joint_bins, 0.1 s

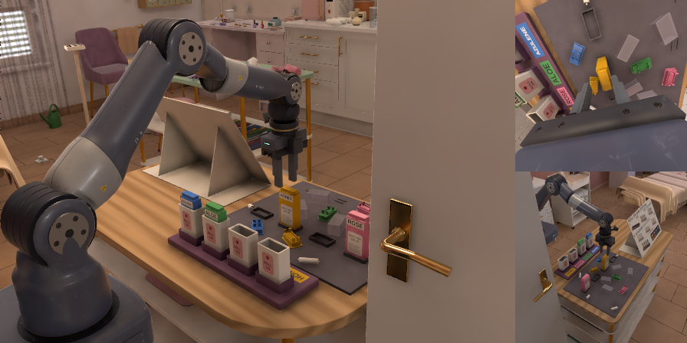R joints 0 56 54 0 71 -84, 652 4 142, 0 1 -100, 99 -10 0, 38. Torso joints 543. Base. Camera -258 -742 647, 68 63 -38, 66 -75 -5

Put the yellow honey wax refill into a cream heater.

128 128 127 128 129 128 89 128 128 128 128
